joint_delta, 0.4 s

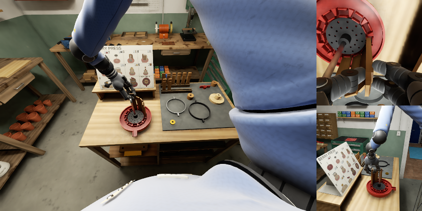R joints 129 -9 -131 104 -60 33 -165, 652 68 1045, 0 -38 -93, 100 -8 3, 7, tips 0 -16 176, 15 14 178, -15 14 178. Torso joints 727. Base. Head -10 50. Camera 132 -15 1539, 63 -12 -77, -18 -98 0

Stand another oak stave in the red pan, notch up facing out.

R500501499499500500499493t500511496i500491496m500492497 B500500500
